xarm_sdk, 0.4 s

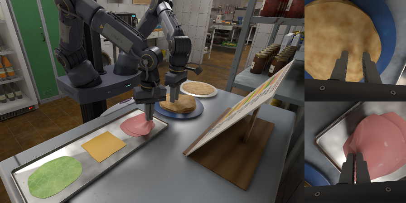R 554 -164 37, 0 0 -100, -50 -86 0, 3. L 554 -1 57, 0 0 -100, 10 -99 0, 23. Base. Camera 920 -577 402, -57 67 -48, 75 66 4
right.set_servo_cartesian([553.8, -164.0, 36.5, -179.9, -0.2, -30.2])
right.set_gripper_position(24)
left.set_servo_cartesian([554.0, -1.3, 57.0, -179.8, -0.2, 5.9])
left.set_gripper_position(179)
base.move(0.0, 0.0, 0.0)

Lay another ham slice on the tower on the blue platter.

right.set_servo_cartesian([553.1, -159.5, 123.8, -179.8, -0.1, -23.6])
right.set_gripper_position(43)
left.set_servo_cartesian([542.2, 64.9, 78.5, -180.0, -0.2, -1.9])
base.move(0.0, -0.1, 0.0)
